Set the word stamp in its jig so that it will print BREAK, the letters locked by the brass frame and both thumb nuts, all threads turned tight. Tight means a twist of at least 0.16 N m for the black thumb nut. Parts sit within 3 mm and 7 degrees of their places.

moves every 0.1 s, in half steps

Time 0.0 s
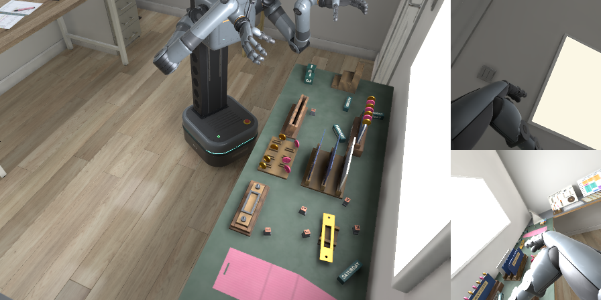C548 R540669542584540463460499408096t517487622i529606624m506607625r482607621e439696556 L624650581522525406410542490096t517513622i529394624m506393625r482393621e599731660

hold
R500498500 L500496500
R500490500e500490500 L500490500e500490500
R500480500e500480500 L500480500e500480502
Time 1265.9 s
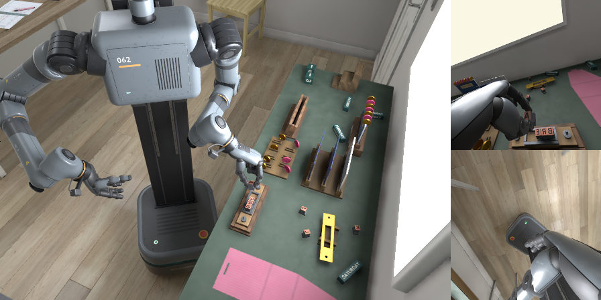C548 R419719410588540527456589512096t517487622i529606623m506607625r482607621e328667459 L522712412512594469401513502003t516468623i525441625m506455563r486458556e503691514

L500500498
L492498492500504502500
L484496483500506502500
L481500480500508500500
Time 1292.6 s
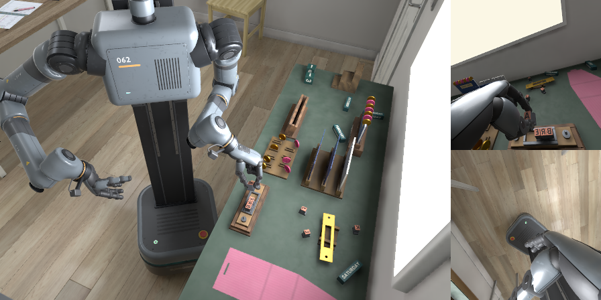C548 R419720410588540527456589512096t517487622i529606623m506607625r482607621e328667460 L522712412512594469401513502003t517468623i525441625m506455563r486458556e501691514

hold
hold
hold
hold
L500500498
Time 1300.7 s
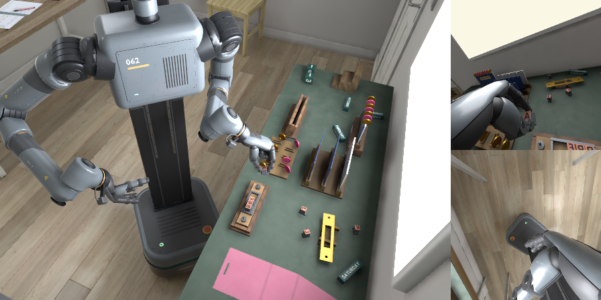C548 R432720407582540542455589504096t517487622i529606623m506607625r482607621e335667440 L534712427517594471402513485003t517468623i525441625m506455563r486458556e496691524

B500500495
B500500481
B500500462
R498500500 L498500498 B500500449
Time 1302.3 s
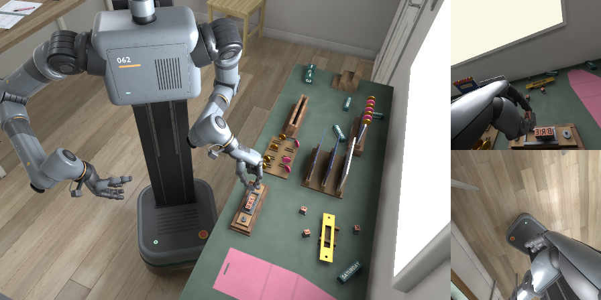C548 R419720410588540527456589512096t517487622i529606623m506607625r482607621e329667459 L521712411511594469401513503003t517468623i525441625m506455563r486458556e502692513

L481498480500508502500
L481502480498508500500
L489502486
L497502497
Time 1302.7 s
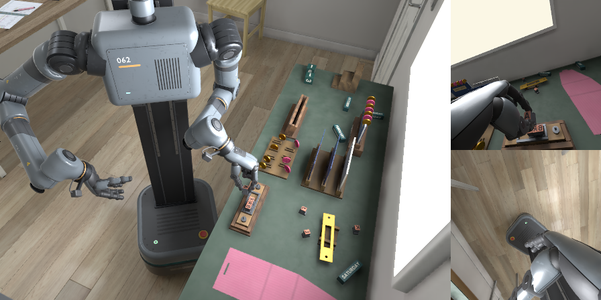C548 R419720410588540527456589512096t517487622i529606623m506607625r482607621e329667459 L518712407509594468401512508003t517468623i525441625m506455563r486458556e502693510

hold
hold
B500500502
B500500512
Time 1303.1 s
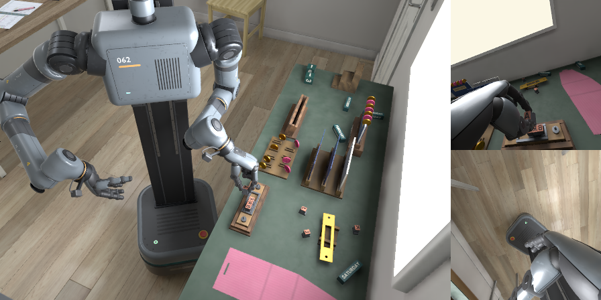C548 R419720410588540527456589512096t517487622i529606623m506607625r482607621e329667459 L518712408509594468401512508003t517468623i525441625m506455563r486458556e502693510

B500500529
R502500500 L502500502 B500500546
B500500552
B500500547
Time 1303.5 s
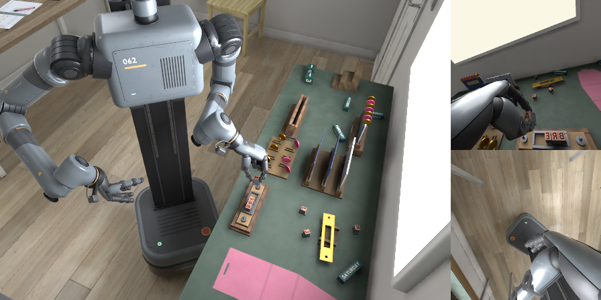C548 R430720407583540539455589506096t517487622i529606623m506607625r482607621e332667446 L528712419513594470401512494003t517468623i525441625m506455563r486458556e498693517

B500500531
B500500512
L498498498
hold
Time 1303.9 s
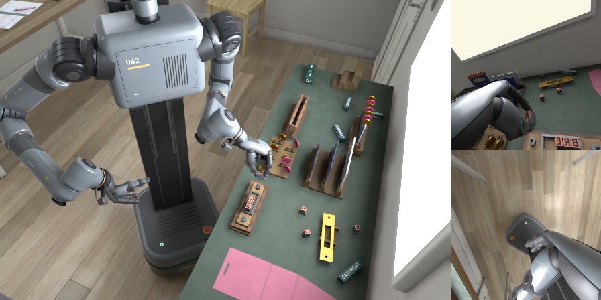C548 R432720407582540542455589504096t517487622i529606623m506607625r482607621e335667440 L530712422515594470401512490003t517468623i525441625m506455563r486458556e496693521

hold
hold
hold
hold
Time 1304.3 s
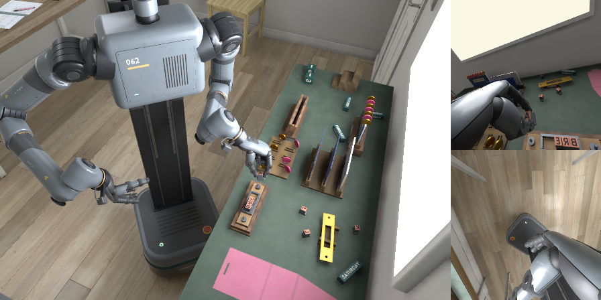C548 R432720407582540542455589504096t517487622i529606623m506607625r482607621e335667440 L530712422515594470401512491003t517468623i525441625m506455563r486458556e496693520

L507498511500496500500
L513496520502494500500
L516500523502492500500
L516502523500492500500
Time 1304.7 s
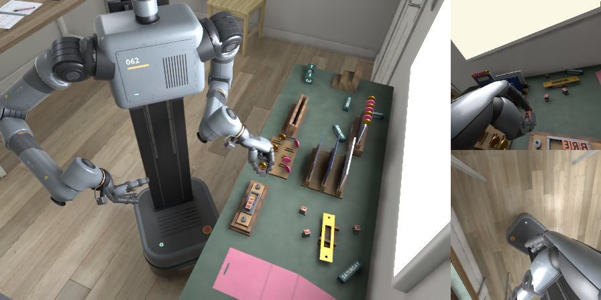C548 R432720407582540542455589504096t517487622i529606623m506607625r482607621e335667440 L533712426516594472402512486003t517468623i525441625m506455563r486458556e496692522

L509502514
hold
L500500500
hold
B500500499
B500500489
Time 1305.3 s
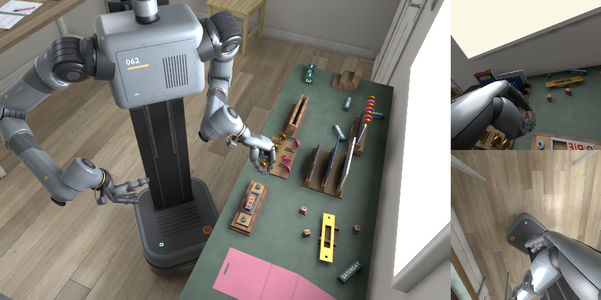C548 R432720407582540542455589504096t517487622i529606623m506607625r482607621e335667440 L534712427516594472402512485003t517468623i525441625m506455563r486458556e495691524

B500500471
R498500500 B500500454
L496500499 B500500447
B500500453
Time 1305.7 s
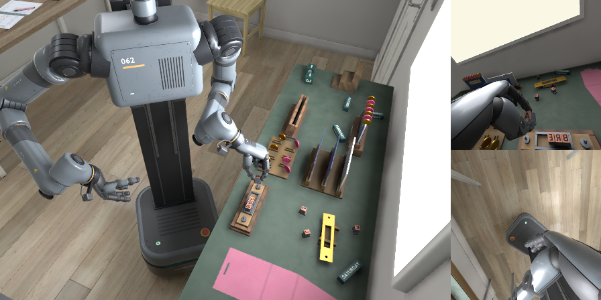C548 R423720409586540532455589509096t517487622i529606623m506607625r482607621e330667453 L526712417513594470401512497003t517468623i525441625m506455563r486458556e500691517

L500500500 B500500468
hold
R504500499 L504500501
hold
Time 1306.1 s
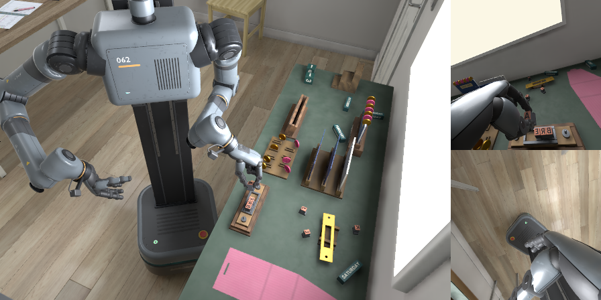C548 R419720410588540527456589512096t517487622i529606623m506607625r482607621e329667460 L522712412511594469401513502003t517468623i525441625m506455563r486458556e501691514

hold
hold
hold
hold
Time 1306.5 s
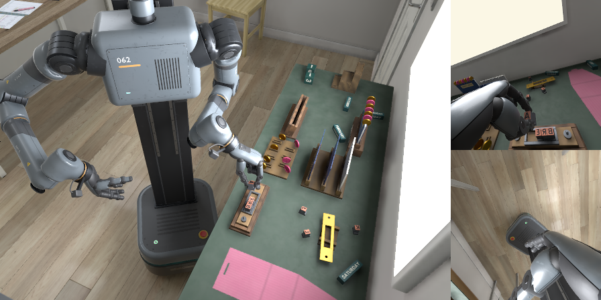C548 R419720410588540527456589512096t517487622i529606623m506607625r482607621e329667459 L522712412511594469401512502003t517468623i525441625m506455563r486458556e501691514

L500500498
L492498492500504500500
L484496483500506502500
L481498480500508502500
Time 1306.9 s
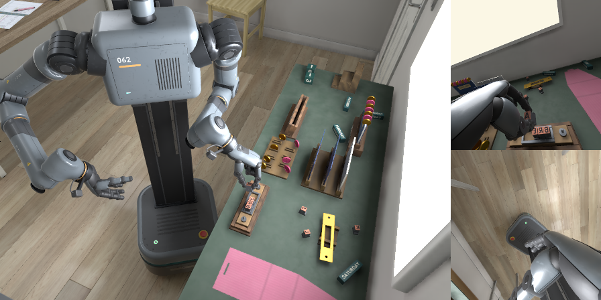C548 R419720410588540527456589512096t517487622i529606623m506607625r482607621e329667459 L520711410510595469401512505003t517468623i525441625m506455563r486458556e501692512

L481502480498508500500
L489502486
L497502497
hold
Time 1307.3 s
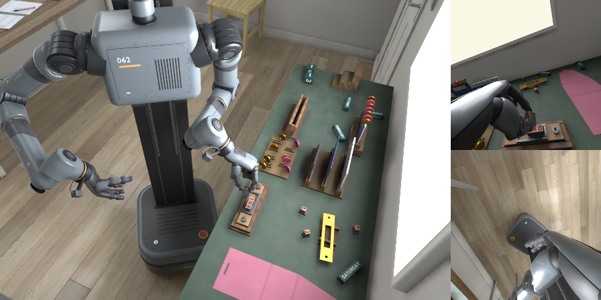C548 R419720410588540527456589512096t517487622i529606623m506607625r482607621e329667459 L518712407509594468401512508003t517468623i525441625m506455563r486458556e501693510

hold
B500500502
B500500512
B500500529
R502500500 L502500502 B500500546
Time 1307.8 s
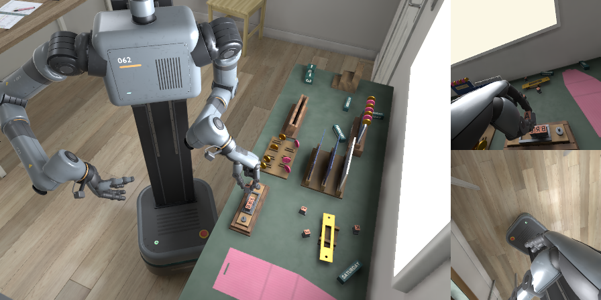C548 R422720409587540530456589510096t517487622i529606623m506607625r482607621e330667455 L521712410510594468401512504003t517468623i525441625m506455563r486458556e500693513

B500500552
B500500547
B500500531
B500500512
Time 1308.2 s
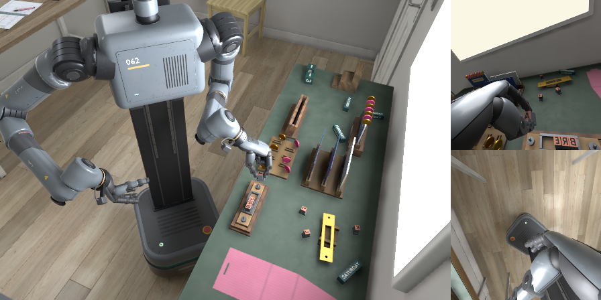C548 R433720407582540542455589504096t517487622i529606623m506607625r482607621e335667440 L531712422514594470401512490003t517468623i525441625m506455563r486458556e496693521

L496498499
hold
hold
hold
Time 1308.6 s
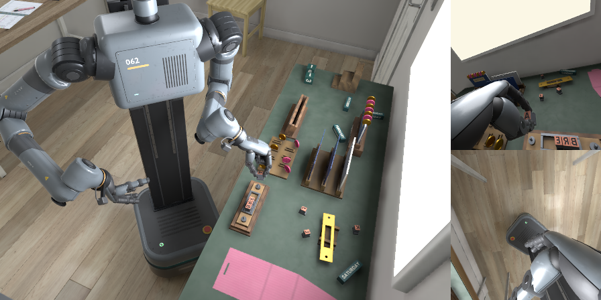C548 R432720407582540542455589504096t517487622i529606623m506607625r482607621e335667440 L530712422514594470401512490003t517468623i525441625m506455563r486458556e496693521

hold
hold
L506498509500496500500
L513496520502494500500
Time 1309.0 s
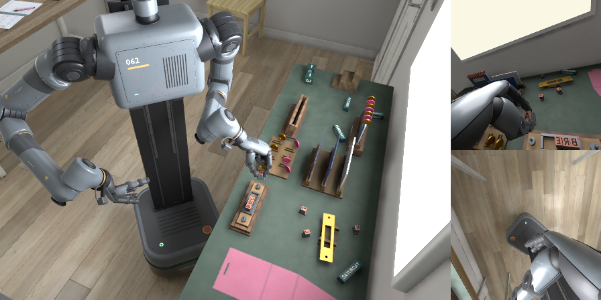C548 R432720407582540542455589504096t517487622i529606623m506607625r482607621e335667440 L531712423515594470401512489003t517468623i525441625m506455563r486458556e495693521

L516500525502494500500
L516502523500492498500
L509502514
hold
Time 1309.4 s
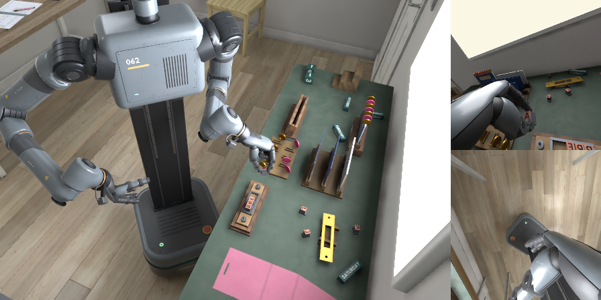C548 R433720407582540542455589504096t517487622i529606623m506607625r482607621e335667440 L534712427517594471402513485003t517468623i525441625m506455563r486458556e495691524

hold
hold
B500500495
B500500480
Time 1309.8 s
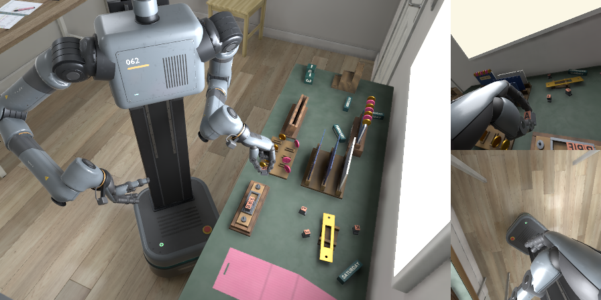C548 R432720407582540542455589504096t517487622i529606623m506607625r482607621e335667440 L533712427517594471402513485003t517468623i525441625m506455563r486458556e495691524

B500500462
R498500500 B500500449
B500500449
R498500500 L498500498 B500500459
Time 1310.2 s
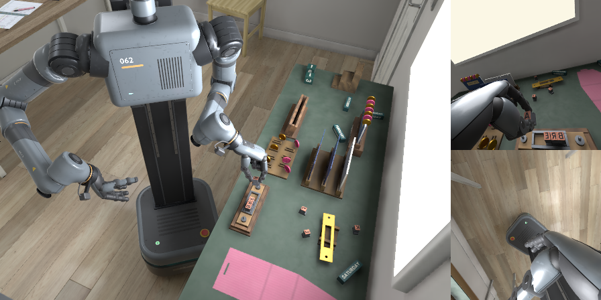C548 R422720409587540530456589510096t517487622i529606623m506607625r482607621e330667455 L525712415513594469401513498003t517468623i525441625m506455563r486458556e500691516

L500500500 B500500478
hold
R504500499 L504500501
hold
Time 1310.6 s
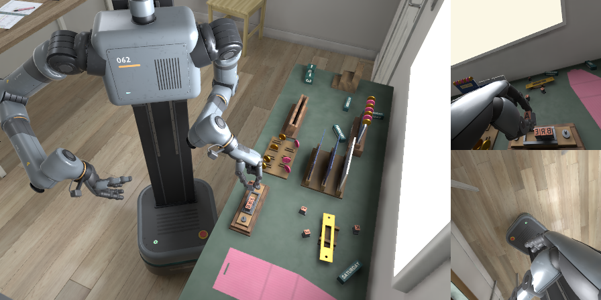C548 R419720410588540527456589512096t517487622i529606623m506607625r482607621e329667460 L522712412511594469401513502003t517468623i525441625m506455563r486458556e501691514

hold
hold
hold
hold
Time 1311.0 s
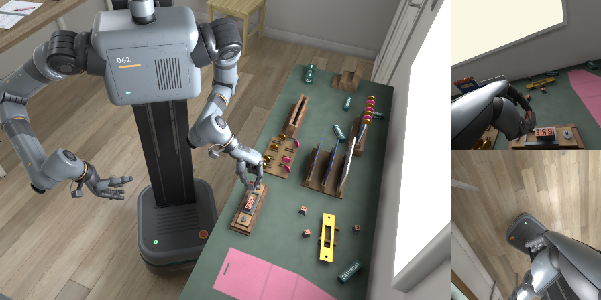C548 R419720410588540527456589512096t517487622i529606623m506607625r482607621e329668459 L522712412512594469401513502003t517468623i525441625m506455563r486458556e501691514

L492498492500504502500
L484496483500506502500
L481500480500508500500
L481502480500508500500
